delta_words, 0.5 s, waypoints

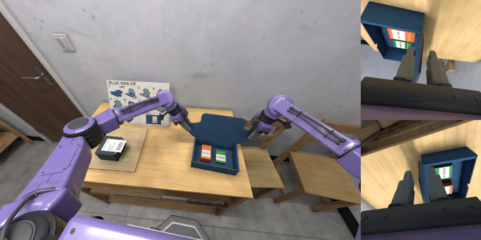R 364 553 394, -14 99 2, -19 -1 -98, 29. L 44 564 458, 55 83 -11, 20 0 98, 25. Base. Head 9 48. Camera 733, 0 74 67, 100 0 0

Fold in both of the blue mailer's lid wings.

R left 1 near 1 tipaway 0 close 17 L near 1 tipaway 0 close 14 B500500500
